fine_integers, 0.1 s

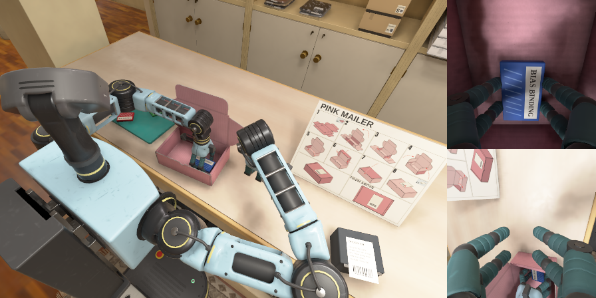R 393 -270 1110, 42 0 -91, -91 0 -42, 29, tips 18 -23 131, 19 23 131, -19 23 131, -19 -23 131. L 410 -20 922, 0 0 -100, 99 13 0, 49, tips 19 33 131, 19 -32 131, -19 -33 131, -19 33 131. Base. Camera -55 -415 1701, 55 36 -75, 56 -83 2
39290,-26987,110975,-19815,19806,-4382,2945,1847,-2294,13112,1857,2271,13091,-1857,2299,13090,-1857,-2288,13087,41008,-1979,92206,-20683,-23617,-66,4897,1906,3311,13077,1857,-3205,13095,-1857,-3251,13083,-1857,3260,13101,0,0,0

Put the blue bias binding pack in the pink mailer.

39312,-26999,110961,-19830,19813,-4392,3002,1846,-2250,13112,1857,2307,13099,-1857,2335,13098,-1857,-2324,13095,41046,-1982,91903,-20696,-23635,-69,4753,1906,3411,13077,1857,-3305,13095,-1857,-3351,13083,-1857,3360,13101,-2,-4,1
